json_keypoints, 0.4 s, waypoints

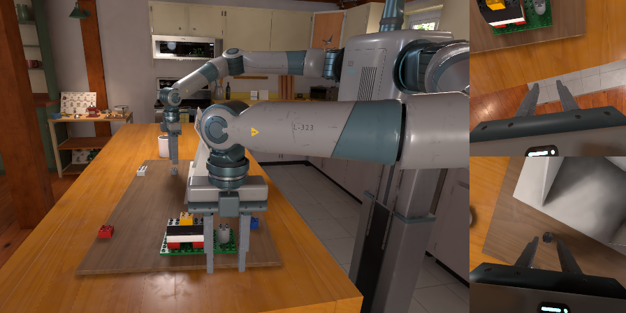R 723 -321 1037, 0 0 -100, -21 98 0, 49. L 625 396 1080, 0 0 -100, -99 11 0, 46. Base. Camera 703 809 1430, -20 -93 -32, -98 20 3
{"right": {"points": [723.6, -321.0, 1156.9, 730.8, -354.3, 1036.7, 716.0, -286.8, 1037.0]}, "left": {"points": [625.1, 396.1, 1199.9, 592.4, 400.0, 1079.8, 658.0, 392.8, 1079.9]}, "base": [0.0, 0.0, 0.000]}

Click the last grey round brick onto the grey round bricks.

{"right": {"points": [724.8, -322.1, 1112.4, 731.6, -355.6, 992.3, 717.6, -288.0, 992.5]}, "left": {"points": [625.3, 396.5, 1199.8, 592.4, 400.3, 1079.8, 658.0, 393.1, 1079.7]}, "base": [-0.1, -0.1, 0.000]}
